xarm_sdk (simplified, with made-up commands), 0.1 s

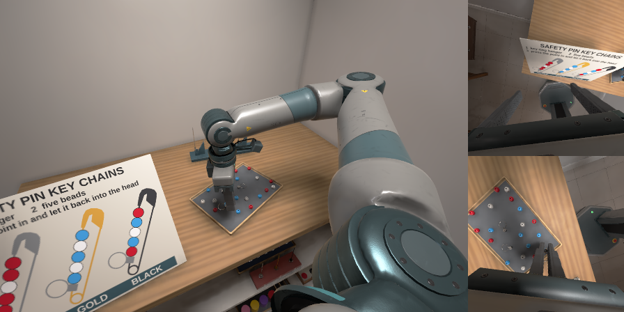R 412 -380 898, -8 -6 -100, -65 76 0, 9. L 514 94 1172, 0 0 -100, 0 -100 0, 128. Base. Head -48 37. Camera 113 -66 1403, 54 -59 -60, -74 -67 0
right.set_servo_cartesian([411.5, -380.2, 897.6, -180.0, -5.7, -139.7])
right.set_gripper_position(61)
left.set_servo_cartesian([513.6, 94.3, 1172.0, -179.9, 0.1, 0.1])
left.set_gripper_position(850)
base.move(0.0, 0.0, 0.0)
head.move(-47.6, 36.9)

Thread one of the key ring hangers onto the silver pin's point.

right.set_servo_cartesian([439.3, -391.5, 942.5, -180.0, -5.2, -126.7])
right.set_gripper_position(48)
left.set_servo_cartesian([513.8, 94.2, 1171.9, -180.0, 0.1, 0.1])
base.move(-0.2, -0.1, 0.0)
